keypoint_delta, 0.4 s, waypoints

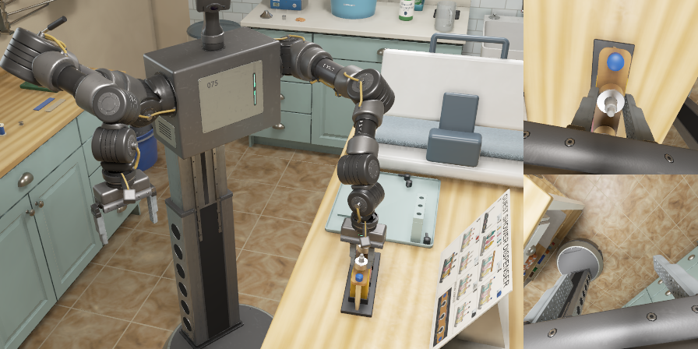R -314 822 1102, 0 100 0, -80 0 -60, 110. L 237 1091 1286, 0 100 1, -94 0 34, 33. Base. Camera 1230, -1 53 85, 100 3 0

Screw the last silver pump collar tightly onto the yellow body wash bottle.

R500500500 L500500500537500528462501470 B500500500
